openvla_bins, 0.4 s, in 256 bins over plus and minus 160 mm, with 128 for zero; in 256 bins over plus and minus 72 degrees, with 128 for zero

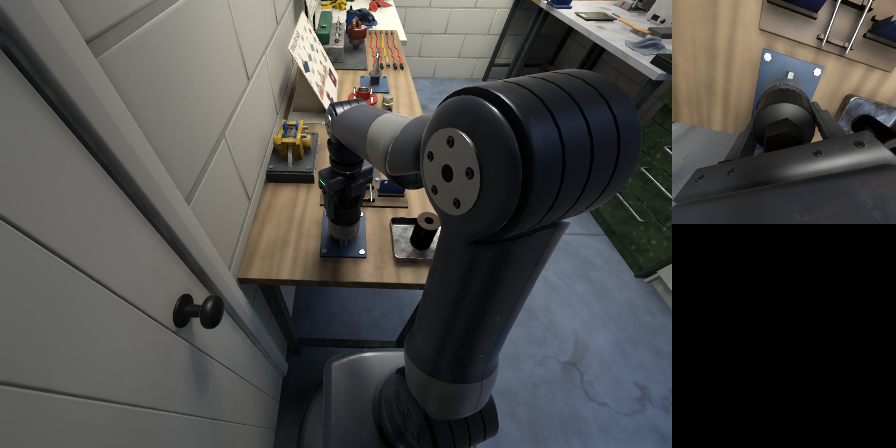R 21 -41 653, 0 62 78, 86 -39 32, 72. Base. Camera 597, 0 -62 -78

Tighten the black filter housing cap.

127 128 128 128 128 128 203 128 128 128
